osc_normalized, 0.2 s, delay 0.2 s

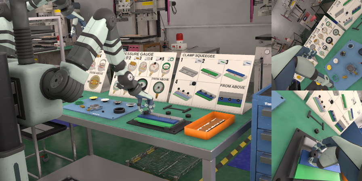R 484 -241 849, -1 0 -100, 91 -42 -1, 19, tips 13 24 104, 21 54 105, 5 56 105, -9 36 47. L 442 124 1218, 0 0 -100, -100 0 0, 81, tips 13 10 103, 18 -89 104, 3 -89 105, -11 -90 102. Base. Camera -610 -1126 1298, 74 63 -24, 64 -77 -6

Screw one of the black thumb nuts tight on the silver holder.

[0.006, -0.001, 0.000, 0.004, -0.014, -0.696, 0.91, 0.003, 0.015, 0.000, 0.000, 0.000, 0.000, 0.000, 0.000, 0.000, 0.000, 0.000, 0.000, 0.000, 0.002, 0.000, 0.000, 0.000, 0.000, -1.00, 0.000, 0.000, 0.000, 0.000, 0.000, 0.000, 0.000, 0.000, 0.000, 0.000, 0.000, 0.000, 0.000, 0.000, 0.000]
